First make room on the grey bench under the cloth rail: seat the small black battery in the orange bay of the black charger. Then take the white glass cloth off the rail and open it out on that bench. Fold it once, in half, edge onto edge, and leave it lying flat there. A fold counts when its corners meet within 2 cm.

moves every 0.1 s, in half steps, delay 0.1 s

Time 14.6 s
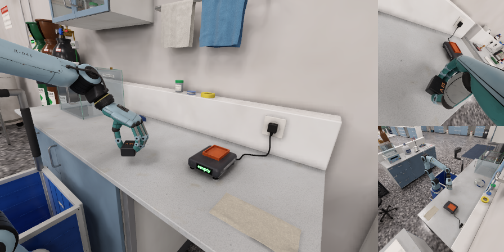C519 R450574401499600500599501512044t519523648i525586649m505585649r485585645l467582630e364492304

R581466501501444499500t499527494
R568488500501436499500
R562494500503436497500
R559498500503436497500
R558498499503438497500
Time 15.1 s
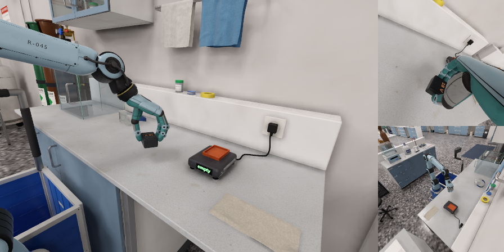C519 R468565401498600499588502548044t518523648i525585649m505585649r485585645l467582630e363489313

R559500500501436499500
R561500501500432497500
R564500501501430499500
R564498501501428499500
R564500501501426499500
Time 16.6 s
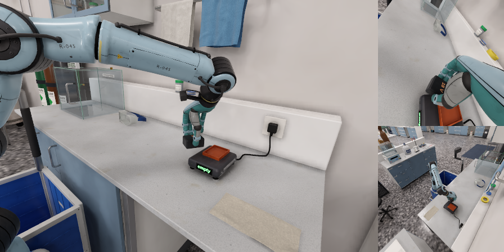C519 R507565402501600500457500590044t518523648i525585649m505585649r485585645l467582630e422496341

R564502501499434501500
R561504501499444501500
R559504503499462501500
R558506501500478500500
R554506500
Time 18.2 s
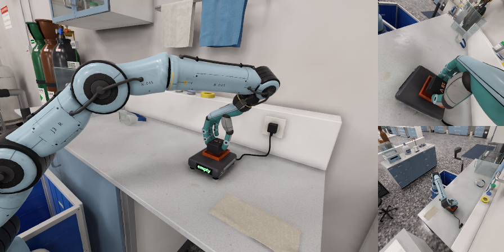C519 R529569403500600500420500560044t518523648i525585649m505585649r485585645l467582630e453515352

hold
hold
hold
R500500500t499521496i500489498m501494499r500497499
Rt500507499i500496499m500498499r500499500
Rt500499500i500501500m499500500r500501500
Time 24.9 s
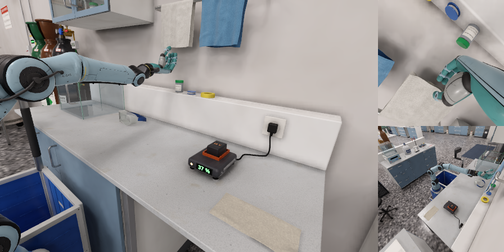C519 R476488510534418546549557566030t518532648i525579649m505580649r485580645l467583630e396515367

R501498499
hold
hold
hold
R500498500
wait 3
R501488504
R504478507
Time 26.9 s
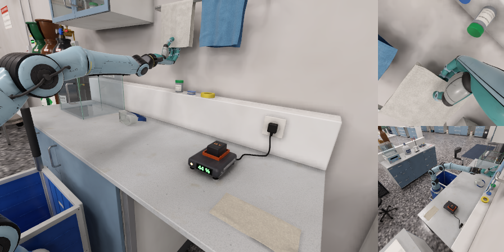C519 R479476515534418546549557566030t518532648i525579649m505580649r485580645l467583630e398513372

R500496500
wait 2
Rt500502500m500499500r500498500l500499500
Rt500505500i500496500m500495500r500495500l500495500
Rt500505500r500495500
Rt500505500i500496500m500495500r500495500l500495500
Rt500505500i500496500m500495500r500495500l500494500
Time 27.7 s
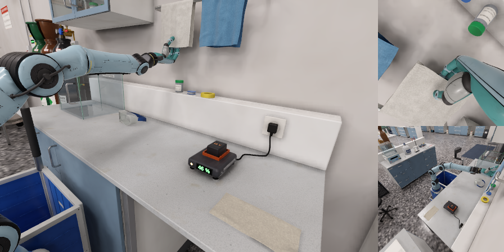C519 R480475515534418546549557566023t518535648i525577649m505576649r485576645l467579630e398513372

Rt500504500i500496500m500495500r500495500l500494500
Rt500504500i500496500m500495500r500494500l500494500
Rt500505500i500496500m500495500r500494500l500494500
Ri500496500m500495500r500494500l500494500
Rt500505500i500495500m500495500r500494500l500494500
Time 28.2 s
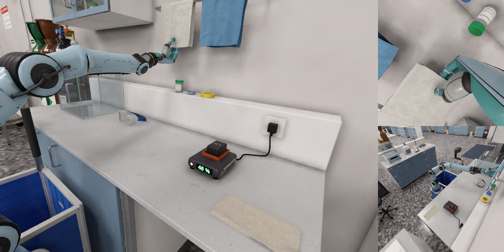C519 R480475515534418546549557566010t518542648i525571649m505569649r485568645l467570630e398513372

Rt499505500i500495500m500495500r500494500l500494500
Rt499505500i500495500m500495500r500494500l500494500
Rt500505500i500495500m500495500r500495500l501495500
Rt500505500i500495500m500495500
Rt500507500i500494500m500495500
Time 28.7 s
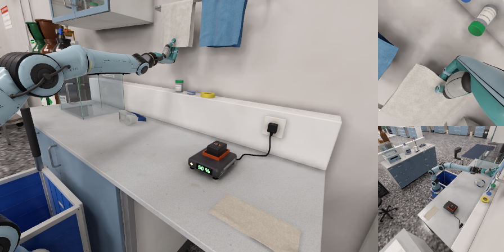C519 R480475515534418546549557566000t518548649i525564650m505561649r485559645l467561630e398513372

Ri500493499
Rt501512496i499493498m501495498
Rt502521493i498488496m501493496
Rt503527489i498485494m501491495
Rt503527490
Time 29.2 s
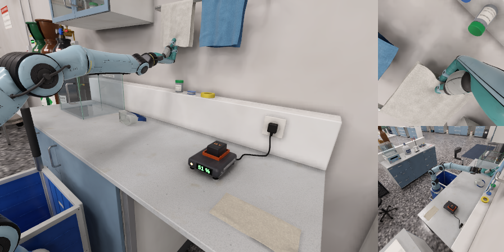C519 R480475515534418546549557566000t517548650i525562650m505560651r485558645l468560630e398513372

hold
hold
hold
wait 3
R484498479492500506500
R467496456483500514500
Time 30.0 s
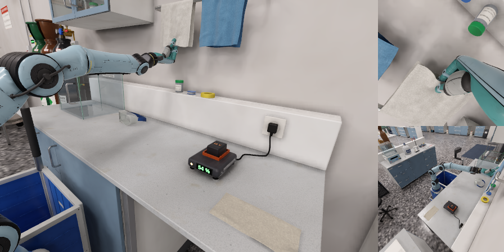C519 R480475515534418546549557566000t517549649i525563650m504559651r485558645l468560630e398513372

R448490431475500520500
R439492419468500524500
R438492421468500524500
R442492425470500524500
R448494431473500521500
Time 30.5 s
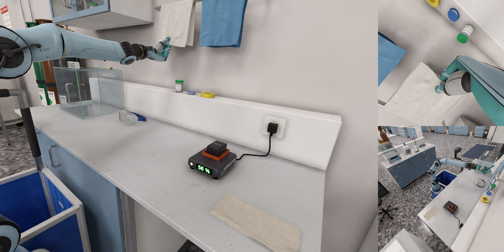C519 R471475503544432558541573555000t517549649i525562650m504559651r485558645l468560630e390498355

R450496434475500520500
R449496432475500520500
R449498429473502521500
R445500417470502524500
R436504403468504527500
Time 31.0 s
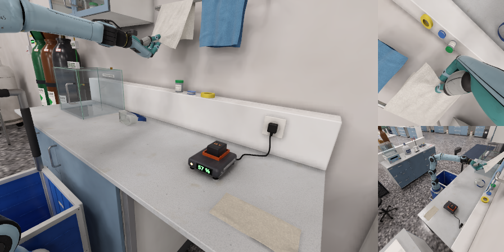C519 R461475489552450569530587540000t517549649i525562650m504559650r485558645l468560630e383486337

R431506386465504530500
R428508377465504530500
R428510374465504530500
R429510373465504530500
R431510371465506530500
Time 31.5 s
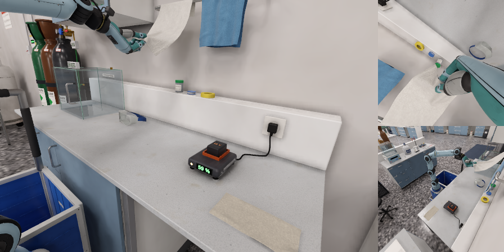C519 R447477466561478576513598518000t517549649i525562650m504559650r485557645l468560630e376485318

R431508371465506530500
R433508371465508530500
R435508373466506528500
R435508373469506525500
R436508371472504523500
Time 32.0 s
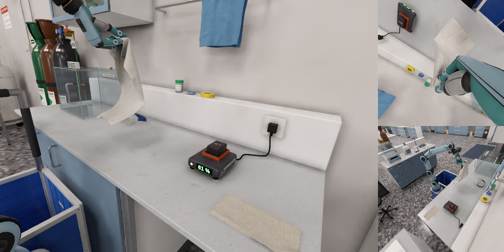C519 R433481440564509576494600493000t517549650i525562650m504559650r485558645l468560630e374487303

R436508371473504521500
R438506370476504521500
R438508370476502521500
R439510371476502521500
R442524377476502521500
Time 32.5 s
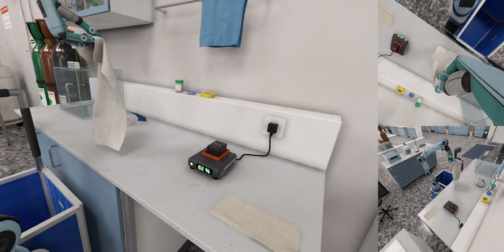C519 R421484416563530572480596478000t517549650i525562650m504559650r485558645l468560630e373491289

R445546386477502520500
R455574404477502520500
R466600427480502517500
R480622455482504516500
R490636476484504513500
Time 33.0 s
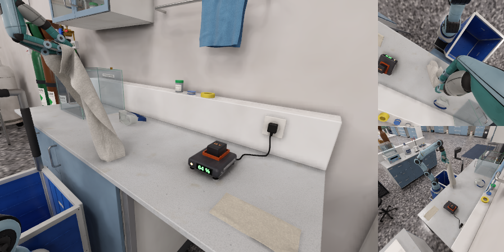C519 R408496391556550566467587463000t517549650i525562650m504559650r485558645l468560630e374496274

R496642490486502511500
R499644496487500510500
R500644500487500510500
R501644499489500511500
R500642500489500511500
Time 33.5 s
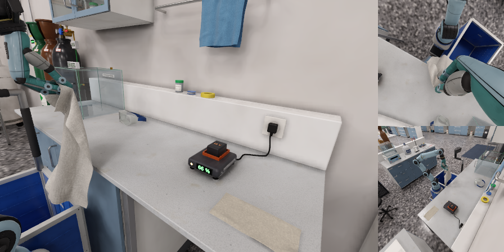C519 R407525387553560560461580455000t517549650i525562650m504559650r485558645l468560630e370500268

R501642499489500511500
R500644500489500511500
R500644500490500510500
R499644499490500510500
R499642499490500510500
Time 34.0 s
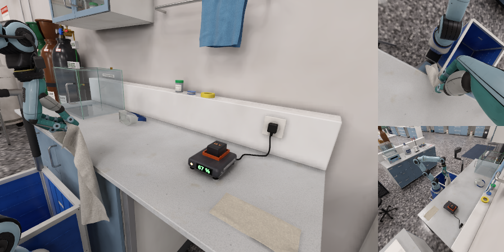C519 R407555387549568555455573449000t517549650i525562650m504559650r485558645l468560630e366501269

R499628499490500510500
R499606499492498508500
R499574499
hold
R500516500499500501500
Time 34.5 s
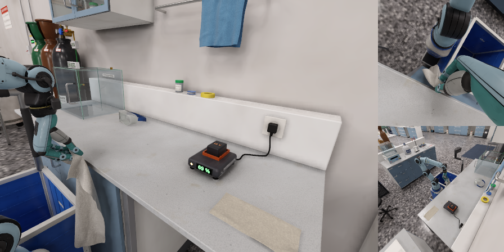C519 R407581387545574550451567445000t517549650i525562650m504559650r485558645l468560630e365499275

hold
hold
hold
hold
hold
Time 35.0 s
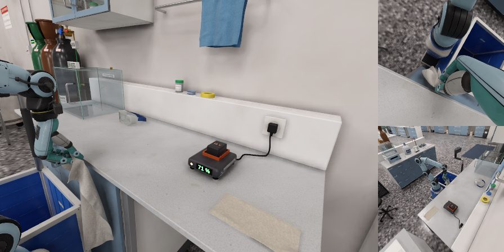C519 R407583387544574550451567444000t517549650i525562650m504559650r485558645l468560630e364498276

hold
hold
R499500501
hold
hold
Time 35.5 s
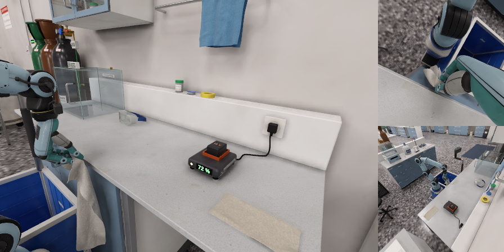C519 R407583387544574550451567444000t517549650i525562650m504559650r485558645l468560630e365498276

hold
hold
hold
hold
hold
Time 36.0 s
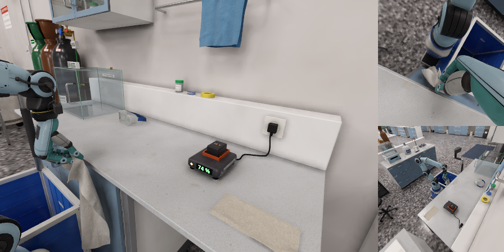C519 R407583387544574550451567444000t517549650i525562650m504559650r485558645l468560630e365498276

R513508516499500501500
R525516531496500504500
R537518548
R543512557496500504500
R545506562497500503500
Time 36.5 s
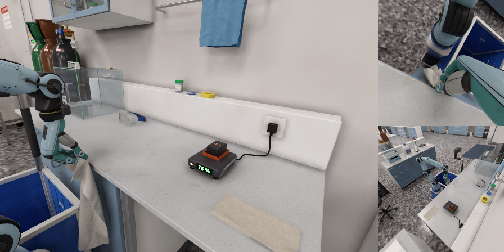C519 R410585391543576549449565443000t517549650i525562650m504559650r485558645l468560630e365495283

R548502565496500501500
R551500565
R551500568499500501500
R552500566499500501500
R551500568
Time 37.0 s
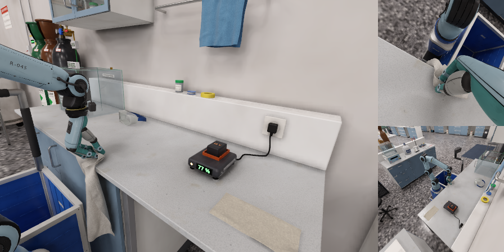C519 R419586404541578547448562441000t517549650i525562650m504559650r485558645l468560630e369489302

R554500571
R557500576499500501500
R565500588
R572500597499500501500
R579500605499500501500
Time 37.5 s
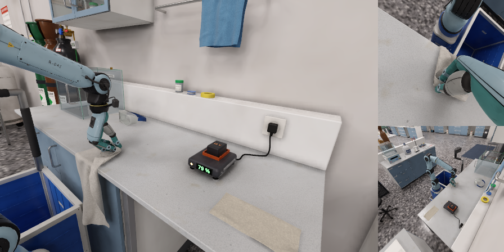C519 R431586419540580546447561441000t517549650i525562650m504559650r485558645l468560630e376487321

R582500607
R582500607499500501500
R582500607
R581500609
R581500609499500499500
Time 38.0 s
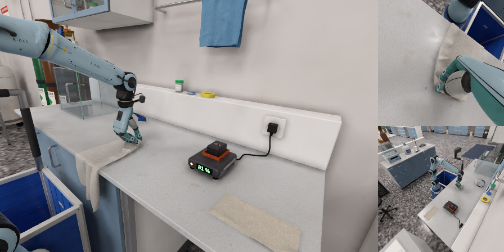C519 R446586439539581544446559440000t517549650i525562650m504559650r485558645l468560630e389489346

R582500607497500500500
R579500605
R568500588
R550500566
R528500540
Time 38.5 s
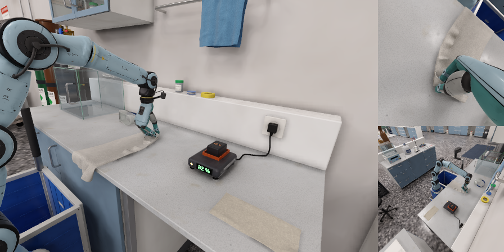C519 R462586461538582542446557438000t517549650i525562650m504559650r485557645l468560630e403496368

R513498518
hold
hold
R500500500
hold
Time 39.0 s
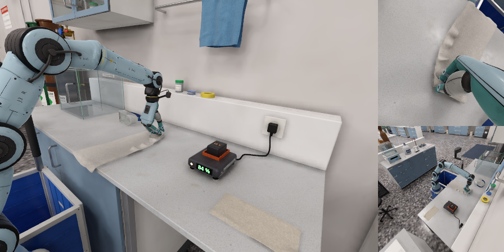C519 R467585468538582543446558439000t517549650i525562650m504559650r485558645l468560630e405498373

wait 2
R500498500
R500494500t502521492i499490496m501496497r500502500l499503500
Rt501505496i499500498m501505498r500508500l499508500
R500494500499500501500t501491499i499510500m501509498r500516500l498514500
R499496499496500504500t500487499i500515501m500511499l500511500
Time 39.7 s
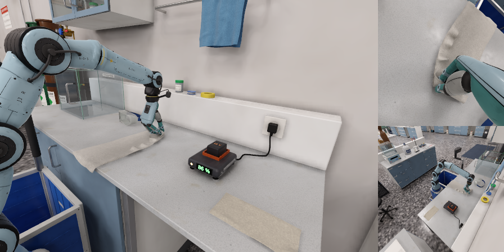C519 R467585468539582543446558439000t518550649i526563650m505560650r485560645l467563630e405498373

R497494497494500506500t501485500i500512500m500513501
R496492496493500507500t500492500i500505499m500508501r500504500l501506500
R493490493492500508500t500498500i500499499
R487490484493500507500
R482492479494498506500
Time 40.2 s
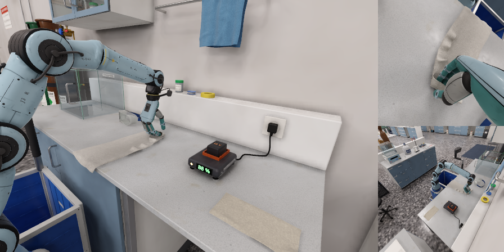C519 R467584467535585540444553437022t518536648i525576649m505575649r485575645l467577630e406499374

R469496480
R458500489500496500500
R448502499501494499500
R445502507503492497500
R448502510503492497500
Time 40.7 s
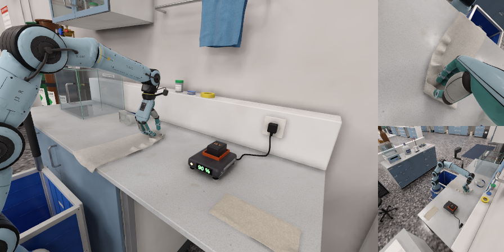C519 R460583464533586539444551435020t518537648i525575649m505575649r485575645l467578630e403497371

R452502511503492497500
R469500509
hold
hold
hold
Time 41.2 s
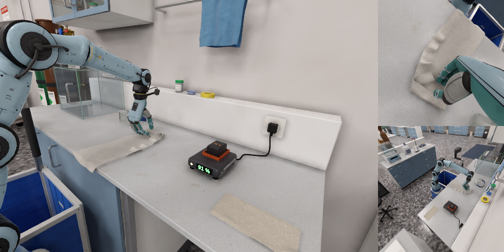C519 R452583466533585542448553433020t518537648i525575649m505575649r485575645l467578630e399496370

hold
R510506493500502500500
R523512486500504500500
R537514477500506500500
R544508476500508500500
R548502474500510500500
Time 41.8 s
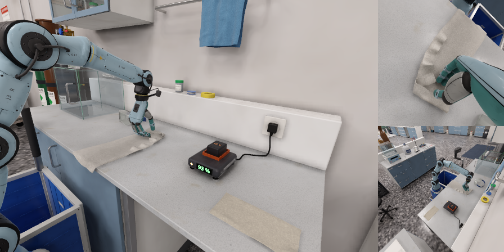C519 R454585464533585541447553434020t518537648i525575649m505575649r485575645l467578630e400496369

R551500474500510500500
R559496474500510500500
R569492476500512500500
R578490479500512500500
R581490482500512500500
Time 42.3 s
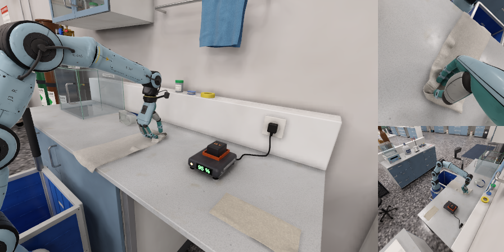C519 R466585459536585539442553438020t518537648i525575649m505575649r485575645l467578630e404496368

R583492487500512500500
R583496493499512499500
R586498498499512499500
R576496500499510499500
R528476500501504499500
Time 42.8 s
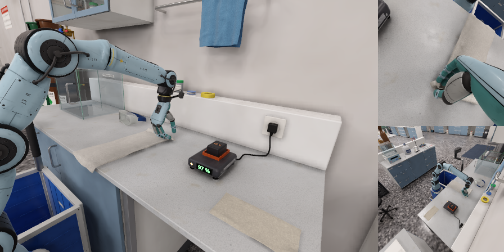C519 R483583457539585535437552443020t518537648i525575649m505575649r485575645l467578630e413500372

R470458501501496499500
R415456514501488499500
R388474530499484499500
R377496544500480500500
R378508548500480500500
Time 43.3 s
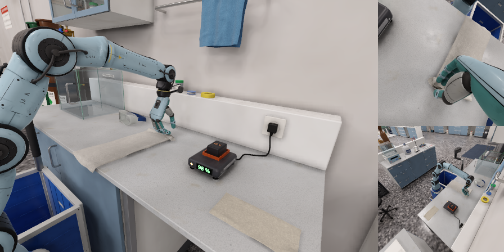C519 R478577458538585537439553441020t518537648i525575649m505575649r485575645l467578630e410498371

R395510543500482500500
R419510533500486500500
R452506520
R476504510
R492500503500498503500
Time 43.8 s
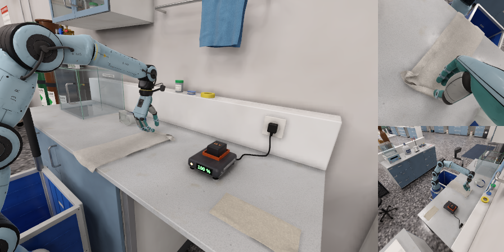C519 R458579467534585541446553434020t518537648i525575649m505575649r485575645l467578630e402497371

hold
hold
hold
R514500494506506503500
R528500489510514507500
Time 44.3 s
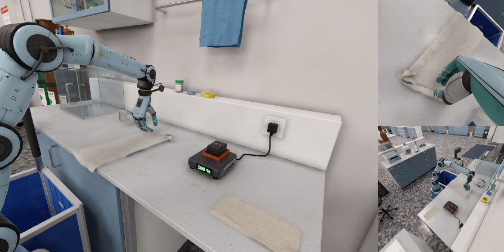C519 R457579467533585541446553434020t518537648i525575649m505575649r485575645l467578630e402497371

R547500479516524510500
R557500474518530513500
R564498470521534516500
R566498470523536517500
R568498469523536517500e527490473
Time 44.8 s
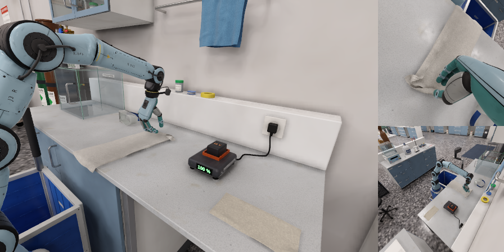C519 R466579463534583544433554449020t518537648i525575649m505575649r485575645l467578630e405496367

R569500470524536516500
R568500472524534516500
R565500472521534516500
R555504476518528513500
R542512480513522510500
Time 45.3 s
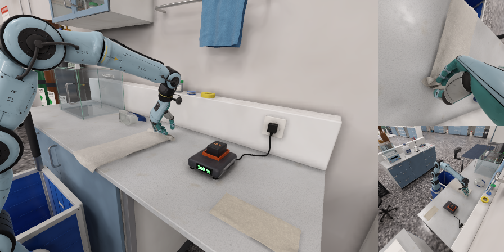C519 R480579458536580549417551477020t518537648i525575649m505575649r485575645l467578630e411495362

R528522489508512506500
R516530493
R510534496503502500500
R506532500
R513522507
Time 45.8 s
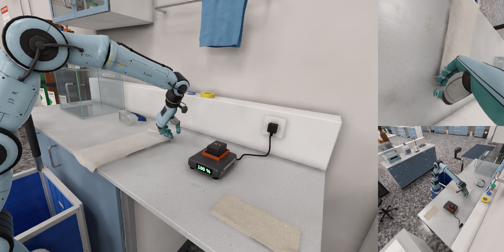C519 R486583455537578550413548488020t518537648i525575649m505575649r485575645l467578630e414496361

R520510514
R528504520
R530504524
R531502525i500502500
R531502525i500503501
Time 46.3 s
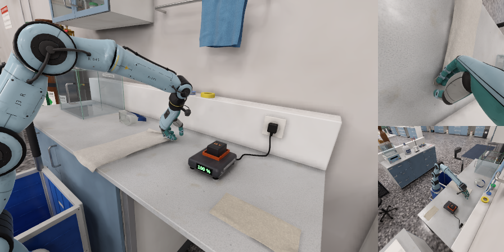C519 R490586458537578550413549489019t518537648i525573649m505575649r485575645l467578630e417498364

R531502523
R528500520i500503501
R520486514i500503501
R508470508499500499500
R492460506496498499500
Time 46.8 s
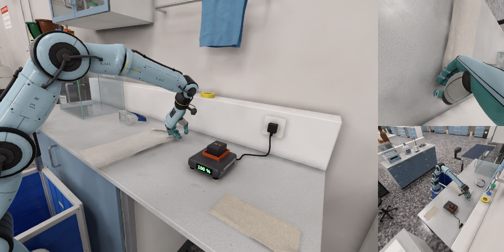C519 R496585462537578550413549489020t518537648i525575649m505575649r485575645l467578630e422501368

R475460506493496496500i500499499
R445472507483490492500
R418484509476484487500
R397494510470480484500
R388496513469478483500
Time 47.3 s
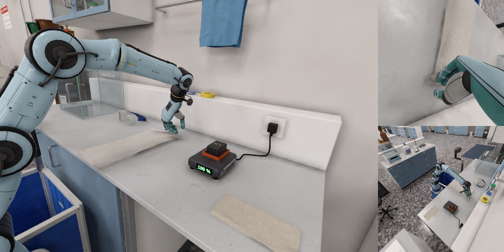C519 R489579463538580546416551481021t518536648i525575649m505575649r485575645l467578630e418499368

R385498513467478482500
R388498513466478483500
R405498510472482486500
R429498509479486490500
R458500506
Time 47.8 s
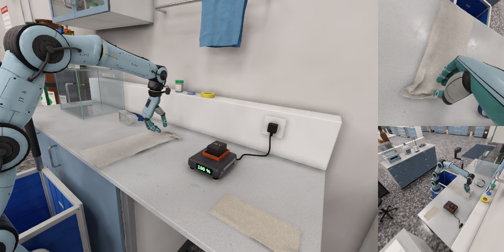C519 R468578465542584535427554459021t518537648i525575649m505575649r485575645l467578630e406497371

R479500501493496499500
hold
hold
R500500500500500500500
hold
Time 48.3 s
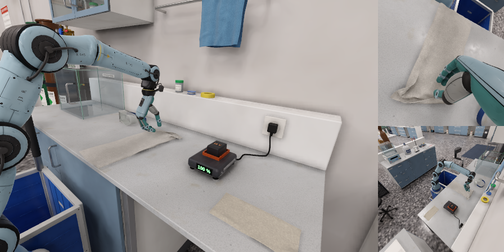C519 R461579465543585530431553451021t518537648i525575649m505575649r485575645l467578630e404497373

R499502504499496499500
R494506511497486497500
R492512523494476494500
R486518531492466492500
R487520535490462490500
R489520534490464490500
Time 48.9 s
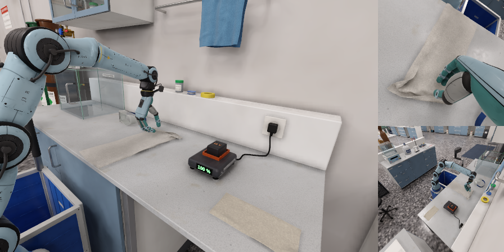C519 R460581469542585533440553440021t518537648i525575649m505575649r485575645l467578630e403498375

R494520531493474493500
R503522528496484496500
R513518533
R521510538
R527504544
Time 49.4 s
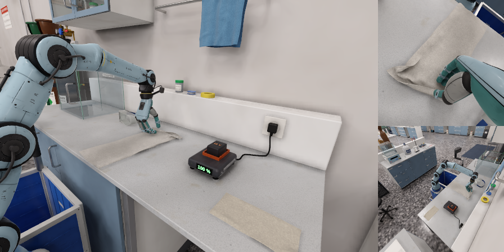C519 R459584475540584536452553430021t518537648i525575649m505575649r485575645l467578630e404501382

R531500548
R531500551
R531500551501498499500
R531500551
R531500551
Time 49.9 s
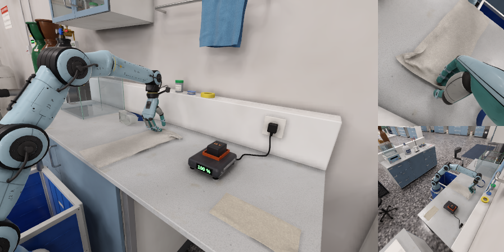C519 R466585486539584536452552430021t518537648i525575649m505575649r485575645l467578630e409508391

R528490545
R524472532
R511460506501500501500
R499458473503502503500
R484466436504504504500
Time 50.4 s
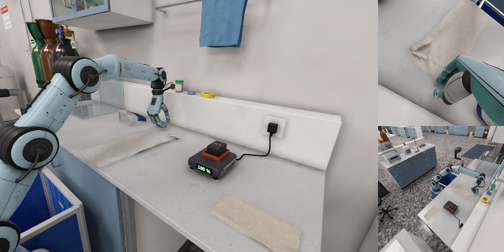C519 R471581493539585537452553430021t518537648i525575649m505575649r485575645l467578630e413514398

R472472404506506506500
R463480384506506508500
R459484377507506510500
R463488387506506508500
R469490407506504508500
